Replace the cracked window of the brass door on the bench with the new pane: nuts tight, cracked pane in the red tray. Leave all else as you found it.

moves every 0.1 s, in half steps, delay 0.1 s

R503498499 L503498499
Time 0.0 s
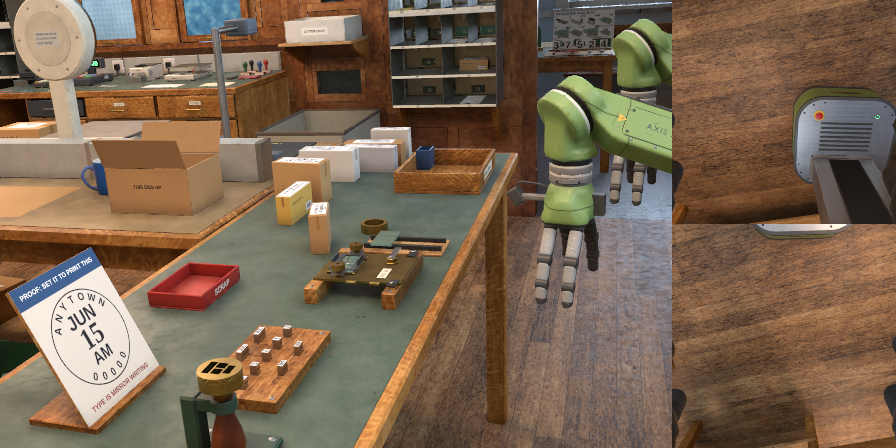C518 R630602592500600500448500414126t518426647i518574647m482574647r482426647e702565580 L579613517500600500552500585126t518574647i518426647m482426647r482574647e651569497

R494496517t500506500i500494500m500494500r500506500 L488476505
R479494546t500512500i500489500m500489500r500511500 L468444515e455478513
R465492574t500511500i500489500m500489500r500511500e452498521 L449420526e434466521
R455492594t500509499i500489499m500489499r500510499 L440412530
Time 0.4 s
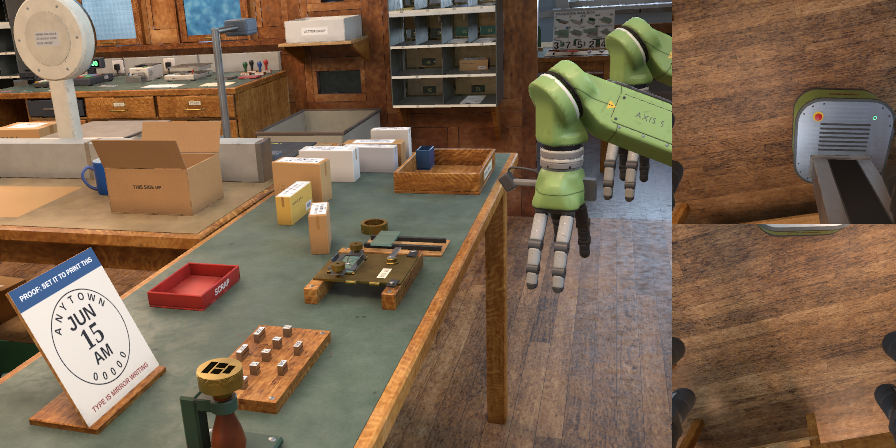C518 R628601598500600500448500414114t518435647i518565647m482565647r482435647e699564581 L574606519500600500552500585126t518574647i518426647m482426647r482574647e647566498

R450492605t500506500i500489500m500489500r500511500 L444420532
R452492606t500505500i500489500m500489500r500511500 L454436529
R458492598t500505500i500495500m500495500r500505500 L471456522
R463494582t500507500i500496500m500496500r500504500e450484542 L488474516
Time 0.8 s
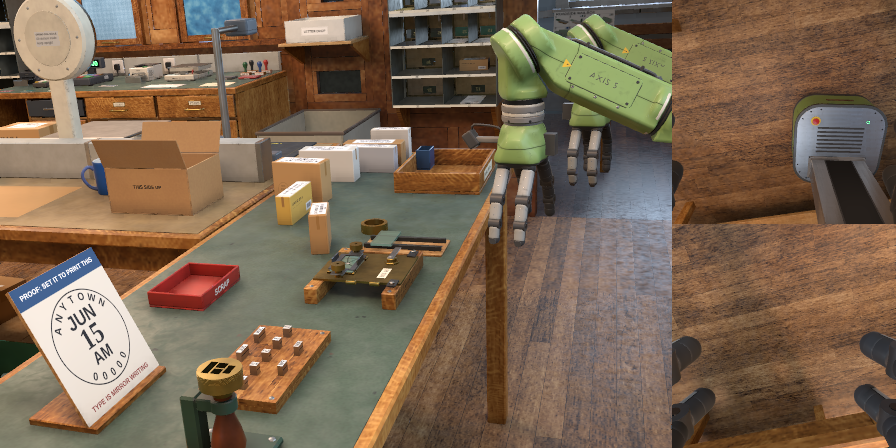C518 R617600620501600499448499414093t518443647i518552647m482552647r482447647e685562589 L563591526500600500552500585126t518574647i518426647m482426647r482574647e633555503

R477496555t500508500i500496500m500496500r500504500e468484529 L497488510e493496505
Rt500502501i500490500m500490500r500510500 Le494508504
R501498503t500515500i500470497m500470497r500530497
Rt500501500i500501500m500501500r500500499
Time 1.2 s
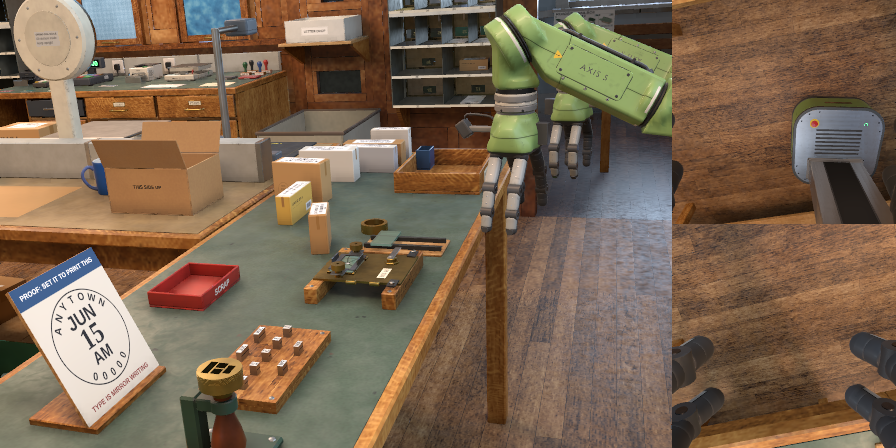C518 R613599630500600499448500414072t518452647i518540647m482540647r482460647e678559596 L562589528500600500552500585126t518574647i518426647m482426647r482574647e630554504

R501498498t500500499i500508500m500508500r500492500
hold
hold
R503500499r500498500
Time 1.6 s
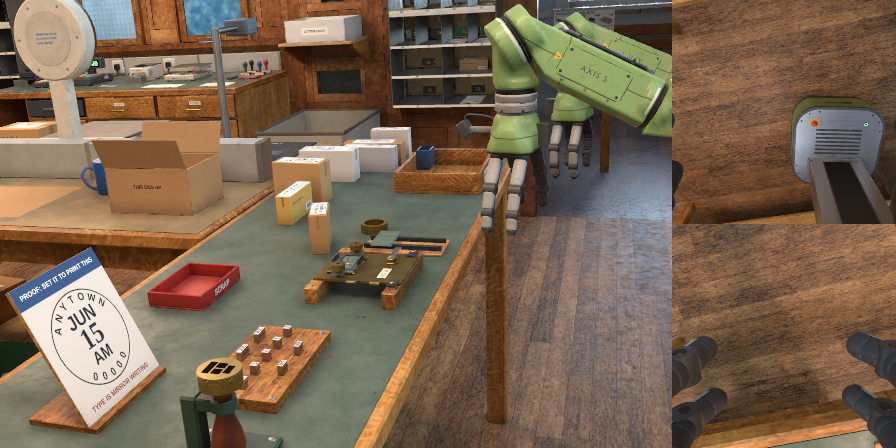C518 R613599629500600500448500414078t518452647i518547647m482547647r482453647e678559596 L562589528500600500552500585126t518574647i518426647m482426647r482574647e630553504

hold
R504500497
hold
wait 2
B504504501
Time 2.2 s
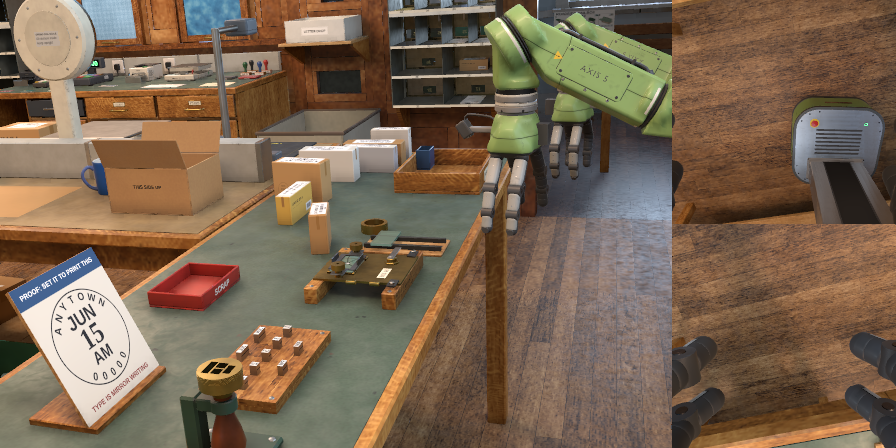C518 R613599629500600500448500414079t518452646i518548647m482548647r482452647e678559595 L562589528500600500552500585126t518574647i518426647m482426647r482574647e630553504

B511510504
B519517507
B525523509
B532529511
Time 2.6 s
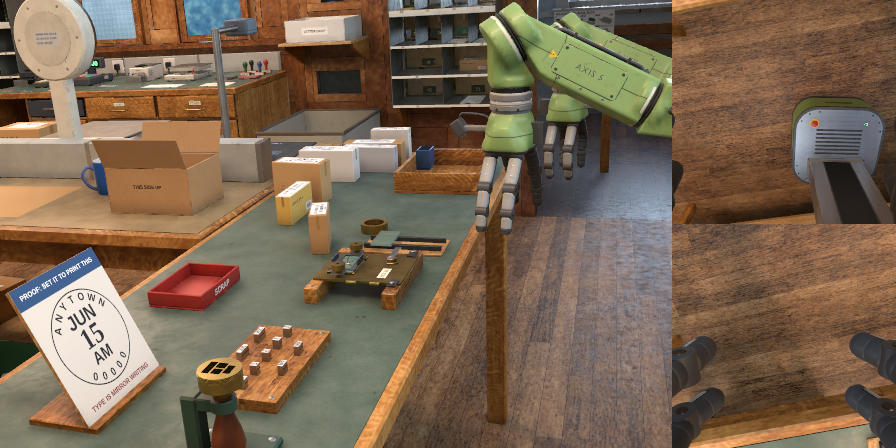C518 R608599628499600500449499414079t518452646i518548647m482548647r482452647e672559594 L558588526499600500551501586126t518574647i518426647m482426647r482574647e625553503

B538534514
B542538516
B545542517
B549545518
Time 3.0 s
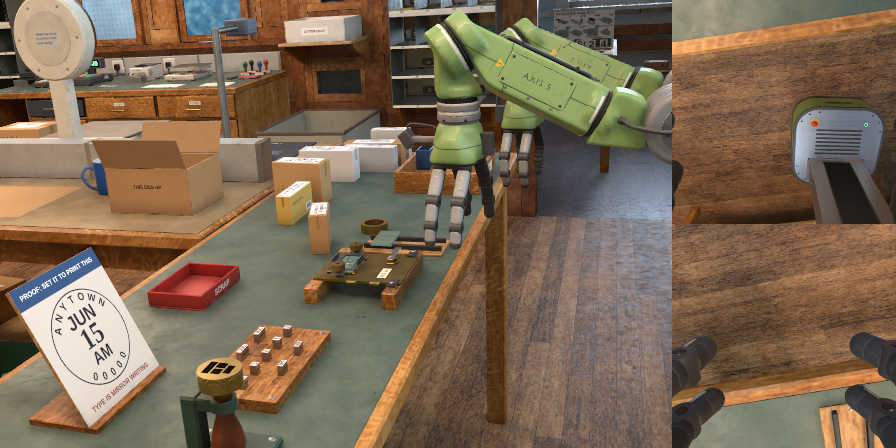C518 R578599618500600500453500412079t518452646i518548647m482548647r482452647e642559587 L533589514500600500547500588126t518574647i518426647m482426647r482574647e599553493

B551547519
B552548519
B552548519
B551547519
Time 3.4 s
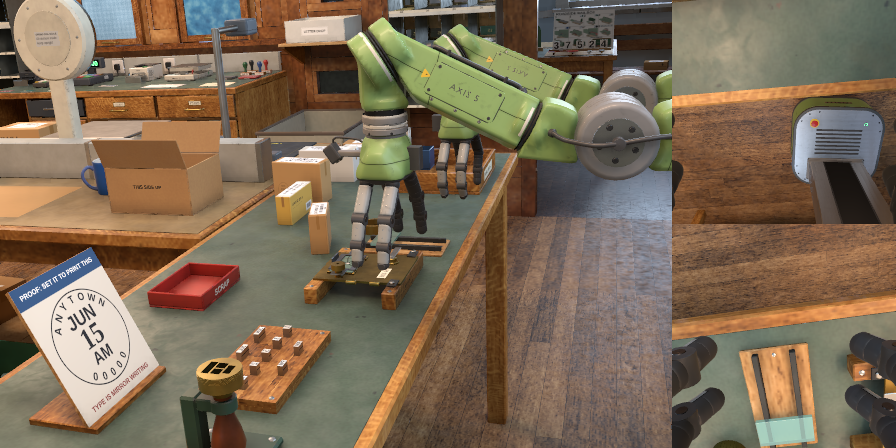C518 R549599607500600500458500409079t518452646i518548647m482548647r482452647e618559580 L509589501500600500543500590126t518574647i518426647m482426647r482574647e579553484

B549545518
B546542517
B542538515
B537533514
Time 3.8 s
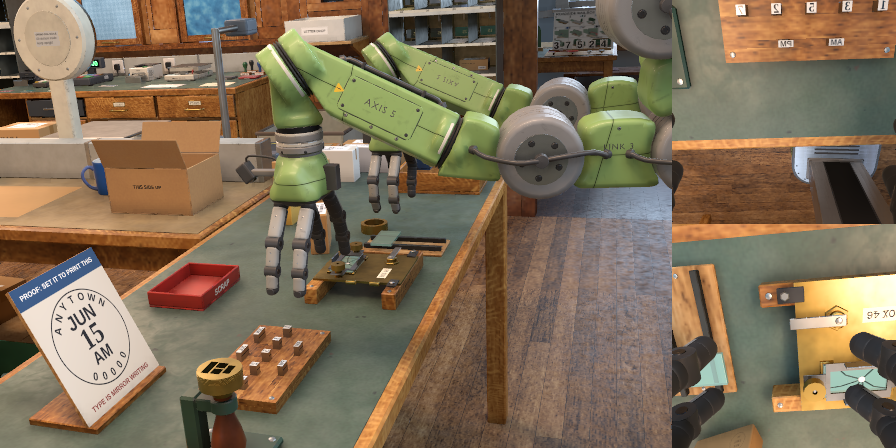C518 R514599591500600500463500407079t518452646i518548647m482548647r482452647e582559567 L480589482500600500537500593126t518574647i518426647m482426647r482574647e549553469

B531528512
B525522509
B518516506
B511510504
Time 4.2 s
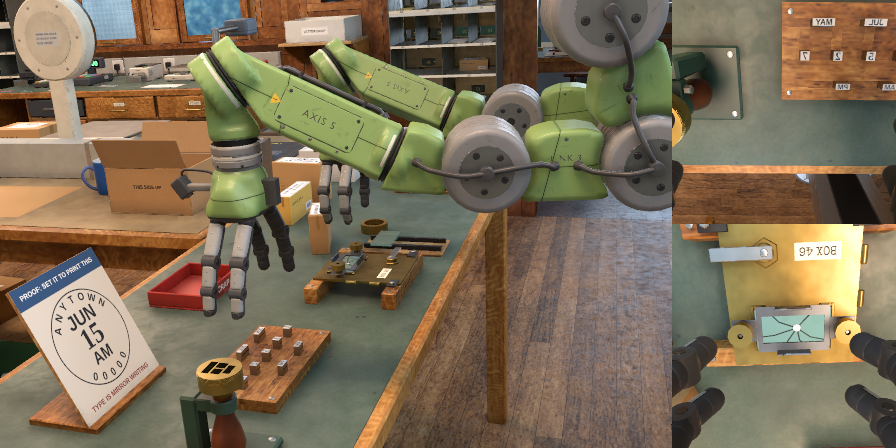C518 R495599581500600500466500406079t518452646i518548647m482548647r482452647e566559561 L465589472500600500535500594126t518574647i518426647m482426647r482574647e536553462

hold
hold
hold
hold
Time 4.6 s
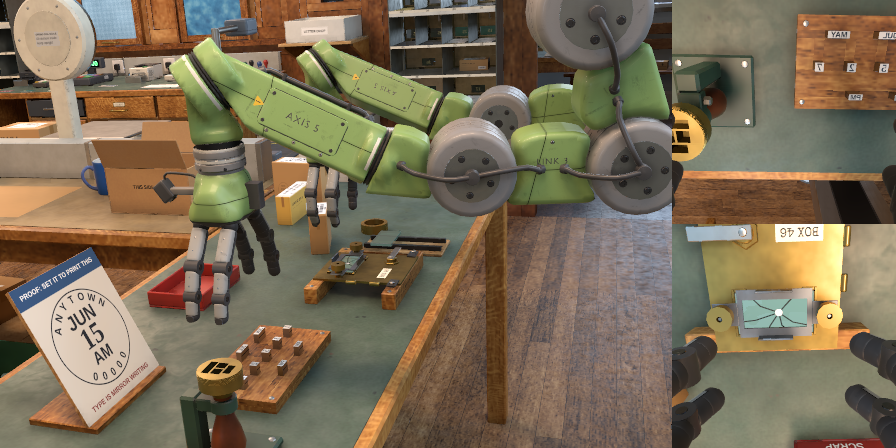C518 R493599580500600500466500406079t518452646i518548647m482548647r482452647e565559560 L463589470500600500534500594126t518574647i518426647m482426647r482574647e535553461

hold
hold
hold
hold
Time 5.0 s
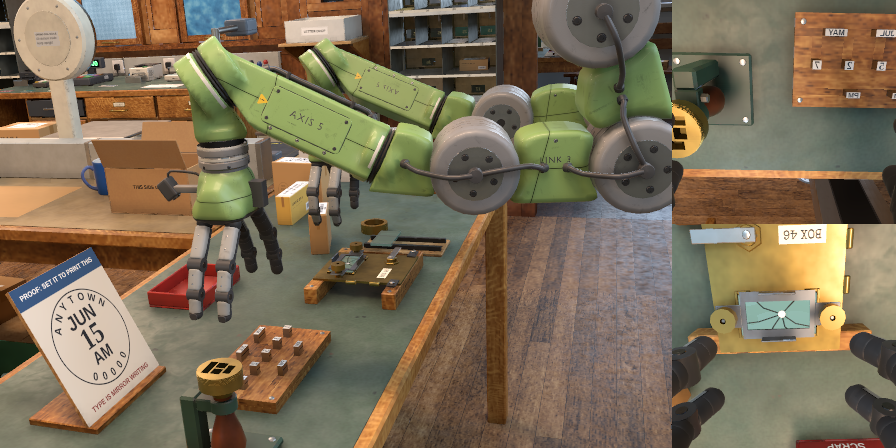C518 R493599580500600500466500406079t518452646i518548647m482548647r482452647e564559560 L463589471500600500534500594126t518574647i518426647m482426647r482574647e535553461

hold
hold
R508500511501530503500t500502500i500499500m500499500r500501500e504502502
R510504521502560505500t500507500i500493500m500493500r500507500e510510503
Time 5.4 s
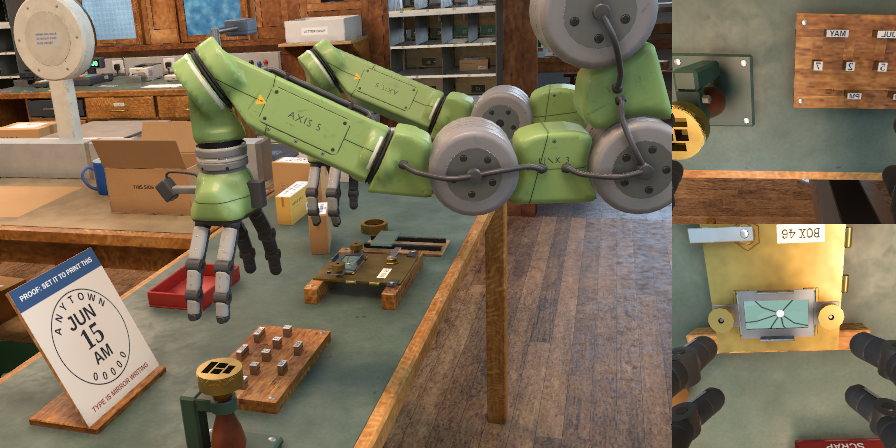C518 R493599580500600500466500406079t518452646i518548647m482548647r482452647e564559560 L463589471500600500534500594126t518574647i518426647m482426647r482574647e535553461

R514510529505582507500t500512500i500488500m500488500r500512500
R521512535508596506500t500511500i500488500m500488500r500512500
R524514537508602506500t500511500i500488500m500488500r500512500
R525516535509602504500t500511500i500488500m500488500r500512500e511522501
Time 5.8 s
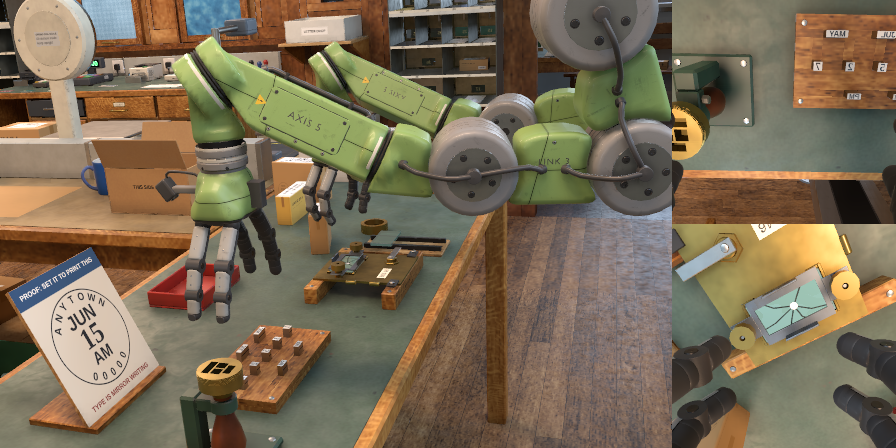C518 R496601586497600504422500437059t518463647i518538647m482538647r482462647e567564561 L463589471500600500534500594126t518574647i518426647m482426647r482574647e535553461

R525518530510602503500t500505500i500496500m500496500r500504500e506512501
R525518526509602500500t500510497i500485496m500485496r500515496e502506501
R523520521510602498500t500502500i500498500m500498500r500502500e497502501
R521522515510604498500t500505499i500492498m500492498r500508498e492498503
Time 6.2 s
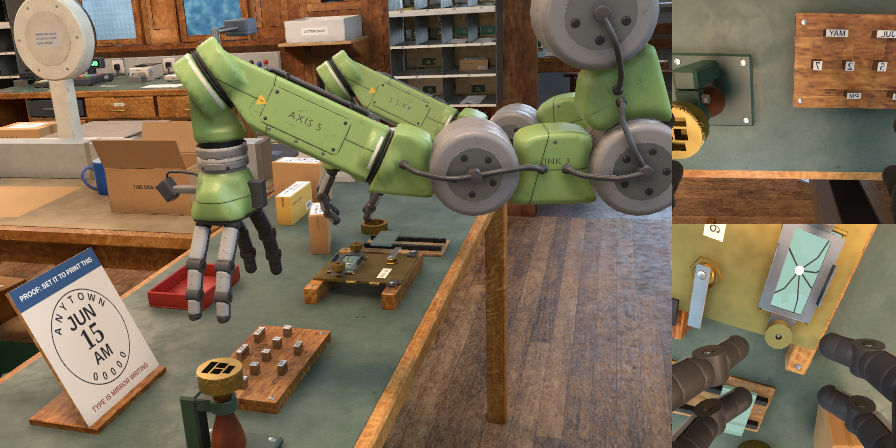C518 R501605593501599512400500507039t518473646i518528646m482528646r482472646e569568561 L463589471500600500534500594126t518574647i518426647m482426647r482574647e535554461

R517526511509602496500t500517495i500476492m500476492r500524492e487496504
R515528505509600496500t500501500i500498500m500498500r500502500e480498508
R512526499507590495500t500510497i500486496m500486496r500514496
R508524497504574496500t500491504i500514505m500514505r500486505
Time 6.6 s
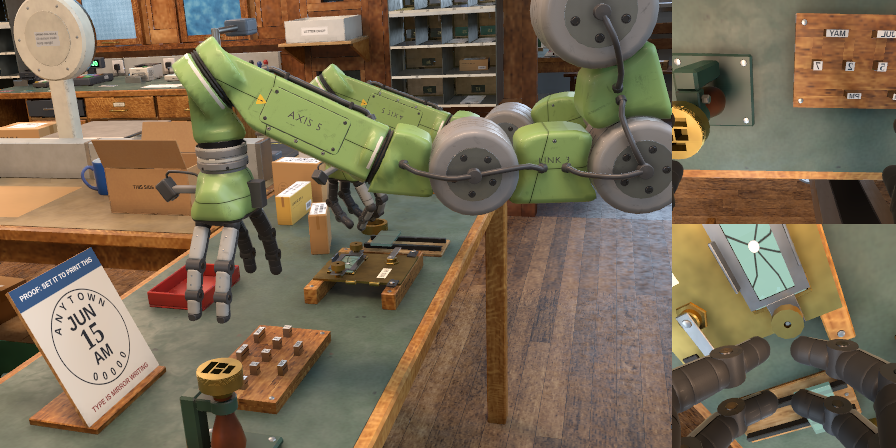C518 R505611595516598512438500578014t518483644i518513643m482513643r482487643e566567562 L463589471500600500534500594126t518574647i518426647m482426647r482574647e535553461

R505524498502544496500
R504528497501516498500
R504526497
R503518499
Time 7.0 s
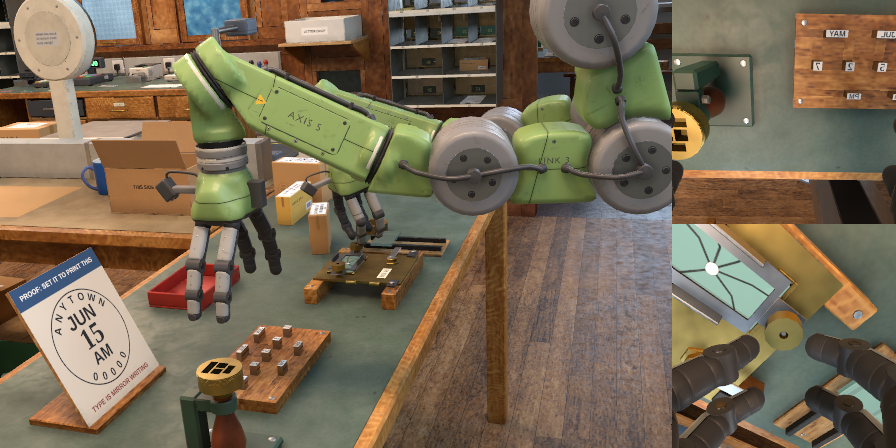C518 R506616595521597508461500592029t518477647i518522646m482522646r482478646e564569563 L463589471500600500534500594126t518574647i518426647m482426647r482574647e535553461

R502508501t500499500
hold
hold
R503500499
Rt500504500i500497500m500497500r500503500
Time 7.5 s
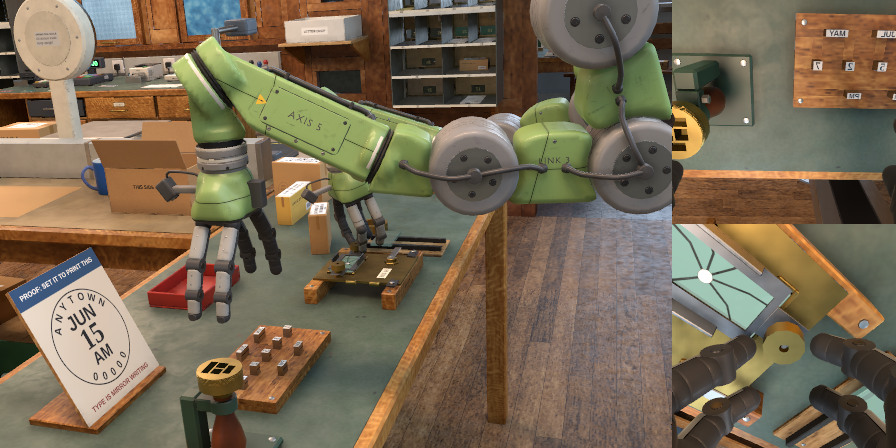C518 R506619595521597509461500592032t518476647i518524647m482524647r482476647e564572563 L463589471500600500534500594126t518574647i518426647m482426647r482574647e535553461

R500500500500496500500t500506500i500495500m500495500r500505500
R498498499500494500500t500506500i500495500m500495500r500505500
R500498500500492500500t500505500i500495500m500495500r500505500
R501498503500484500500t500504498i500495498m500495498r500505498
R497500505500446500500t500513494i500483493m500484493r500516493
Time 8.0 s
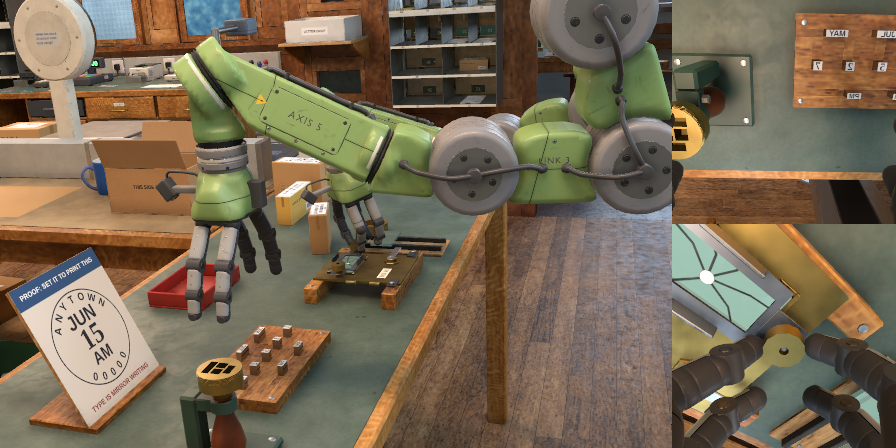C518 R505619595520597510456500590022t518481647i518520647m482518647r482482647e564572563 L463589471500600500534500594126t518574647i518426647m482426647r482574647e535553461

R494500508499404502500t500520491i500473487m500475488r500526488
R491498509499384502500t500522490i500471486m500476488r500525488
R490496506500380500500i500471486r500516492e534508486
R489496504502380501500t500521490m500484492e536504487
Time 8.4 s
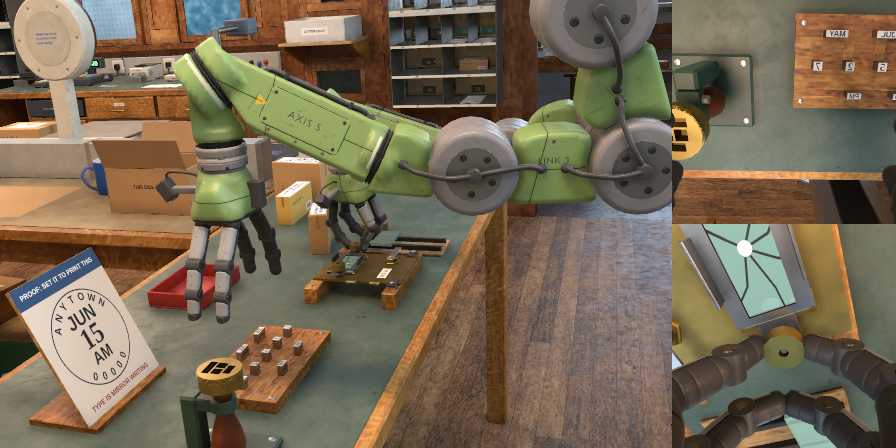C518 R503619597510598520409500542017t519484646i518517646m482506641r482495641e570574560 L463589471500600500534500594126t518574647i518426647m482426647r482574647e535553461

R488498501502380501500t500520491i500472487m500486493r500514493
R488496496500380500500t500519492i500474488m500487494r500512494
R489496495500378500500t499518493i500475489m500488495r500511495
R491498491500380500500t499517493i500476490m500489495r500510495
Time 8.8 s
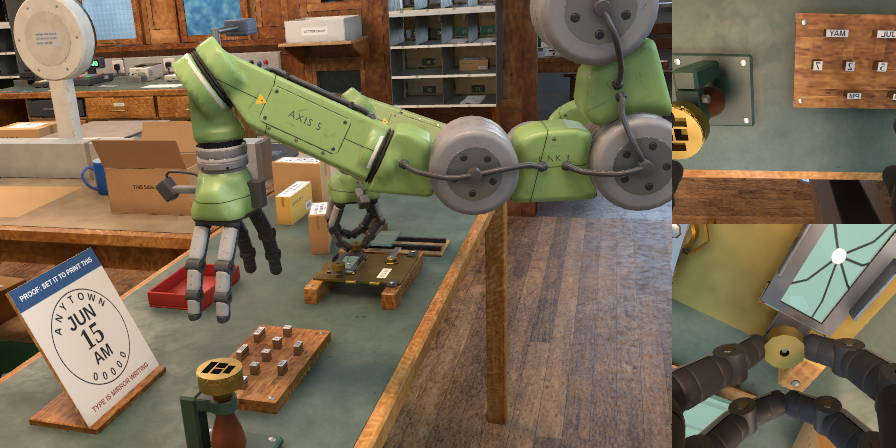C518 R500619597491597520410500457017t519484646i518518646m482506641r482495642e577575558 L463589471500600500534500594126t518574647i518426647m482426647r482574647e535553461

R493498487500380500500t499516494i500478491m500491496r500509496
R496498487498378499500t500514494i500480492m500493497r500507497
R498498486498378499500t500513495i500482493m500495498r500505498
R501498485500380500500t500511496i500484495m500497499r500503499
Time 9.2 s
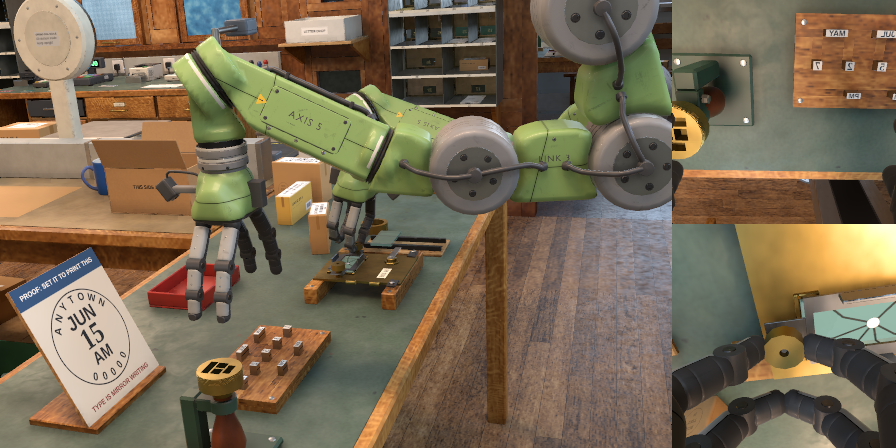C518 R498619595479598508465500406018t518484647i518517646m482506642r482494642e579575559 L463589471500600500534500594126t518574647i518426647m482426647r482574647e535553461

R504498484500380500500t500510496i500486495m500498499r500502499
R507498486500378500500i500487496m500499500r500501500
R511498487500378500500t500509497i500489496m500501500r500499500
R514498489500378500500t500508497
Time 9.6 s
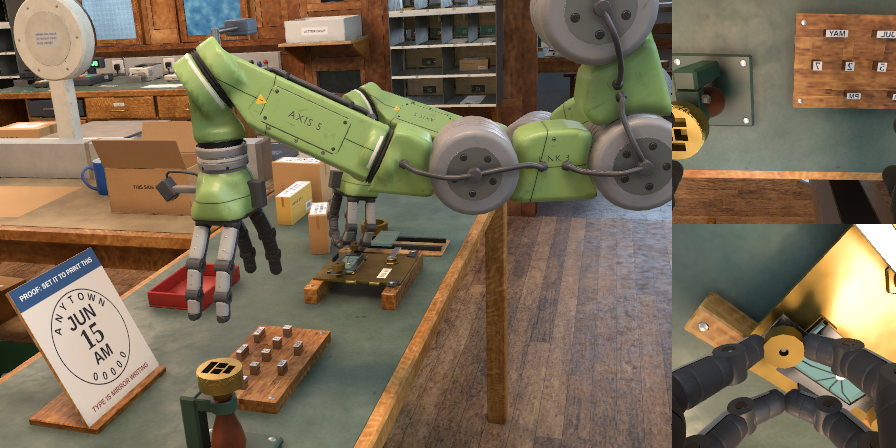C518 R498619591482598487559500420019t519483647i518518646m482507643r482493643e575569563 L463589471500600500534500594126t518574647i518426647m482426647r482574647e535553461

R515498492500378500500i500490496m500501500r500499500
R516498495500378500500
R517498497500378500500t500510497i500489496m500499500r500501500
R517498502500380500500t500511496i500487495m500497499r500503499
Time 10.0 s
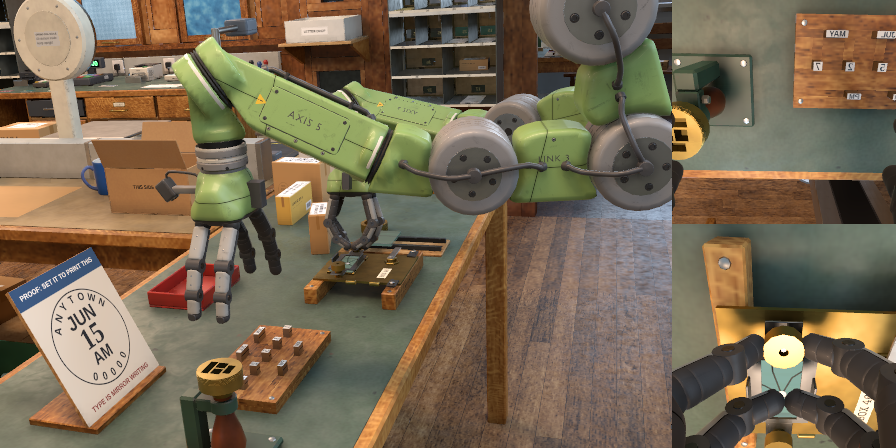C518 R501619589499598478600500495019t519483647i518518646m482508643r482492643e569561566 L463589471500600500534500594126t518574647i518426647m482426647r482574647e535553461

R516498504500380500500i500486495
R514498507500378500500i500487495e473470500 Le497502501
R513498511500378500500t499510497i500488496m500499500r500501500e479488496
R512498513500378500500t499509497i501489496m500500501r500500501
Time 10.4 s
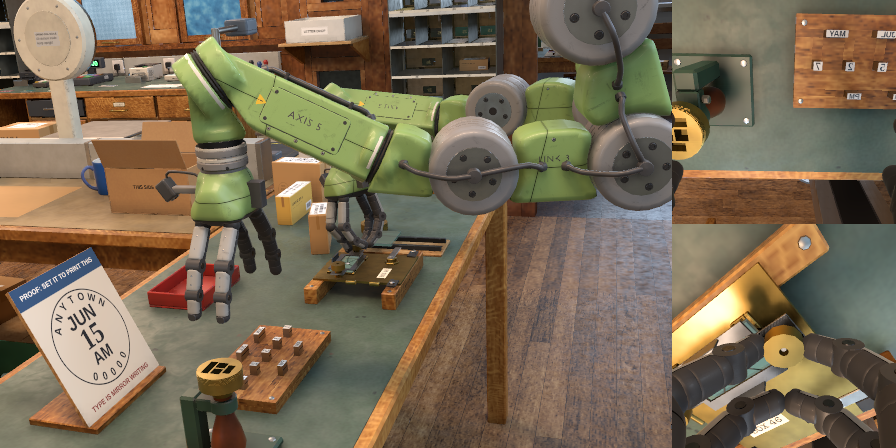C518 R504619590515597483575500566019t519483647i518518646m482507643r482493643e564555567 L463589471500600500534500594126t518574647i518426647m482426647r482574647e535553461

R507498513500386500500m500501500r500499500e495498488
R504498509500428500500t500508497i501491497m500501500r500499500
R503498504500472500500t500506498i501493498m500503501r500497501
Rm500503501
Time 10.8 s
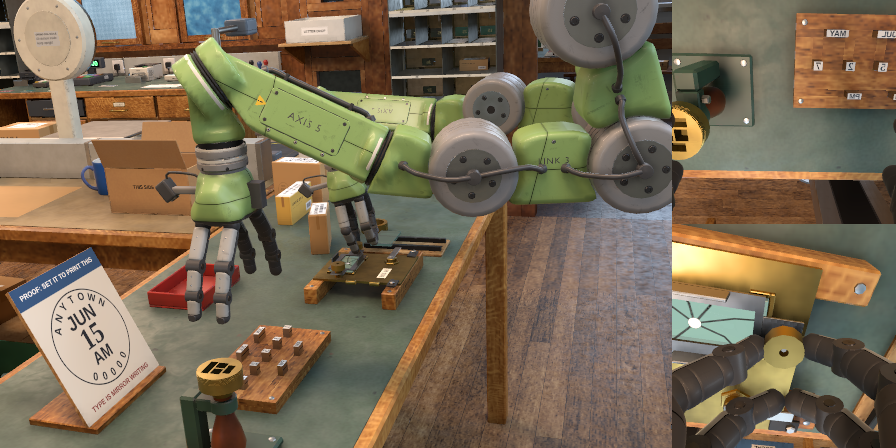C518 R505619593522597498509500600019t518483647i518518646m482508643r482492643e563555565 L463589471500600500534500594126t518574647i518426647m482426647r482574647e535554461

Rt500507497i501492497
Rt500505498i500494498m500501500r500500499
R503500499500504500500t500502500i500498500m500499500r500501500
R504500497500516500500t500499500i500501500m500499500
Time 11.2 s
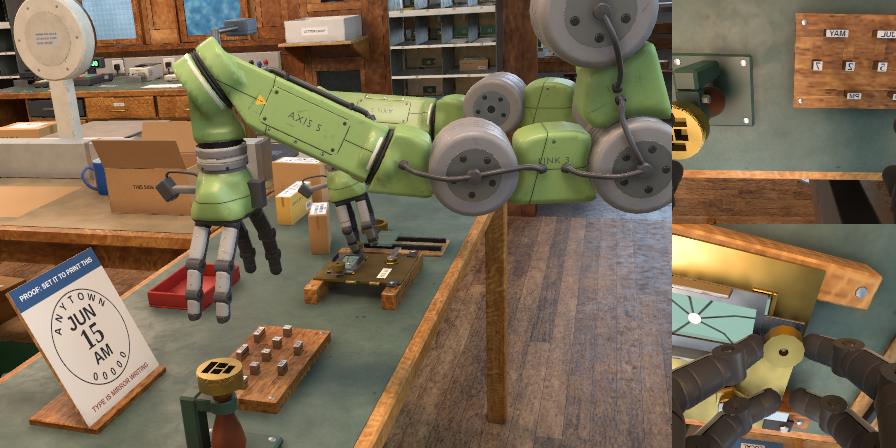C518 R505619593522597498509500600020t519482647i518518647m482510644r482490644e563555565 L463589471500600500534500594126t518574647i518426647m482426647r482574647e535554461

R503498495500554500500t500499500i500501500m500501500r500499500
R499500488500596500500t500498500i500502500m500502500r500498500
R495500488499618502500t500498500i500502500m500503500r500496500
R494500490499622502500t500497500i500504500m500504500r500495500
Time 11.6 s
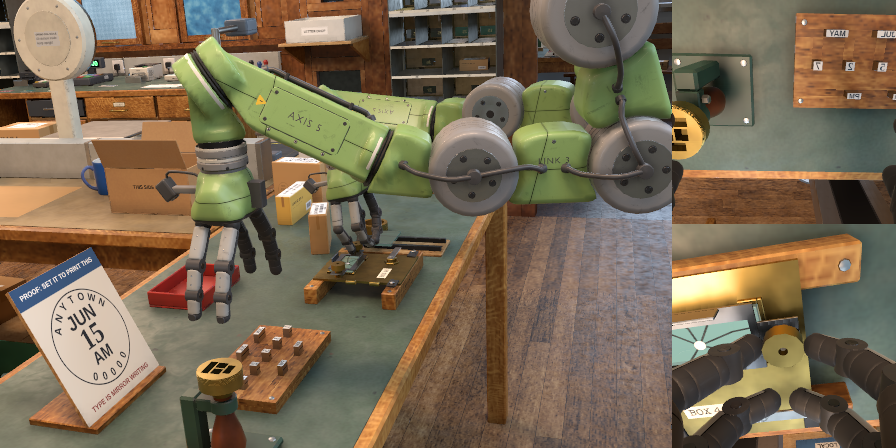C518 R504619591517598486563500578025t519480647i518521647m482511644r482489644e564559567 L463589471500600500534500594126t518574647i518426647m482426647r482574647e535554461

R493498492500622500500i500503500m500506501r500494501
R490498493500622500500i500501500m500507502r500493502
R489498495500622500500t500500499i500499500m500506502r500494502
R487500498500622500500m500505501r500495501
